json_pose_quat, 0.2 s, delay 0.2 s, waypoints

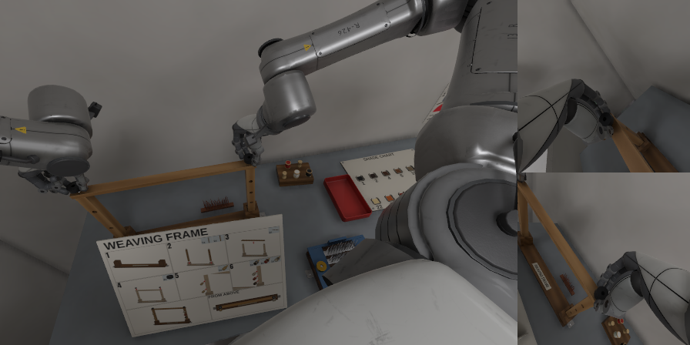R 484 -263 312, -1 1 -100, 100 8 -1, 25, tips 15 29 134, 26 70 136, 6 70 136, -11 44 71. L 635 128 311, 0 1 -100, -53 -85 0, 23, tips 15 -31 134, 26 -71 135, 7 -70 135, -11 -43 70. Base. Head -34 49. Camera 120 -47 736, 54 -37 -75, -56 -83 0
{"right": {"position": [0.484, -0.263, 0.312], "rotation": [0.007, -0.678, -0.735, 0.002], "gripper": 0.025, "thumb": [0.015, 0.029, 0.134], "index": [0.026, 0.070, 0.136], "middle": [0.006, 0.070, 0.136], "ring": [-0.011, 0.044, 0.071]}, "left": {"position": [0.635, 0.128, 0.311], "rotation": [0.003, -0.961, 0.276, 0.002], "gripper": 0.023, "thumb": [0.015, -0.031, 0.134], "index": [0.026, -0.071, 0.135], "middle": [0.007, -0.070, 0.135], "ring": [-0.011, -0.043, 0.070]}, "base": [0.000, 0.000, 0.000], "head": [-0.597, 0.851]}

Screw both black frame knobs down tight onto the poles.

{"right": {"position": [0.486, -0.261, 0.312], "rotation": [0.003, -0.833, -0.553, 0.000], "gripper": 0.007, "thumb": [0.017, 0.048, 0.128], "index": [0.025, 0.062, 0.133], "middle": [0.006, 0.062, 0.132], "ring": [-0.011, 0.044, 0.068]}, "left": {"position": [0.635, 0.130, 0.311], "rotation": [0.003, -0.881, 0.474, 0.002], "gripper": 0.007, "thumb": [0.017, -0.052, 0.127], "index": [0.025, -0.061, 0.132], "middle": [0.007, -0.060, 0.131], "ring": [-0.011, -0.043, 0.067]}}
